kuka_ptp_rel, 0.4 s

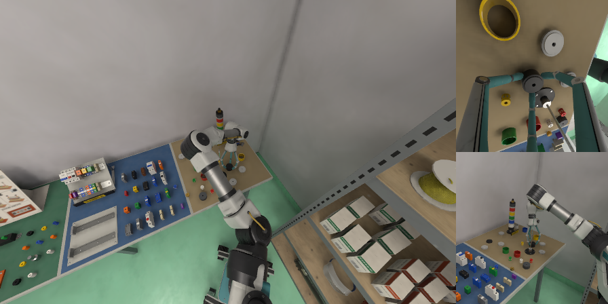R joints 131 26 103 103 54 74 -32, 277 -626 24, -4 32 -95, -11 94 32, 45, tips 0 -28 199, 25 14 199, -26 15 199. Torso joints 233. Base. Head -74 53. Camera 131 -82 947, 17 -57 -80, -96 -28 0

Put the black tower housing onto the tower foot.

PTP_REL {A1 4.47, A2 -4.29, A3 -7.56, A4 1.27, A5 -4.60, A6 5.93, A7 -0.15}
GRIP(30.2)
